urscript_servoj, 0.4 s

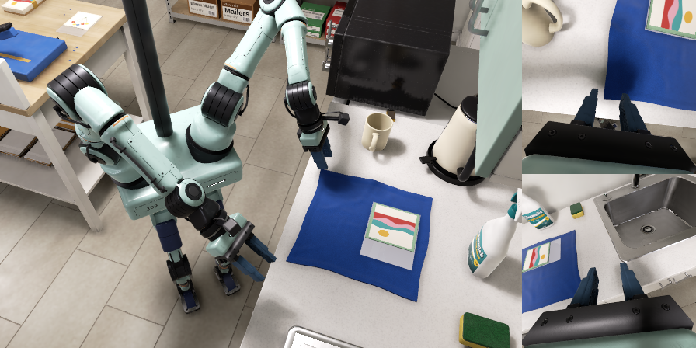R joints -43 24 -22 107 61 5 104, 496 49 143, 65 47 -60, 56 -83 -5, 40. L joints -46 -33 -50 140 107 -59 75, 231 374 60, 27 26 -93, 68 -73 0, 39. Torso joints 325. Camera 880 -133 971, -58 27 -77, 43 90 -1
servoj([-0.7441, 0.4128, -0.3883, 1.8670, 1.0579, 0.0868, 1.8228]) # right
rq_move(147) # right
servoj([-0.7977, -0.5788, -0.8712, 2.4430, 1.8593, -1.0237, 1.3140]) # left
rq_move(148) # left
set_torso([0.325])

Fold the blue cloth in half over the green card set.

servoj([-1.1031, 0.6700, -0.6971, 1.8155, 0.9386, 0.2455, 2.0915]) # right
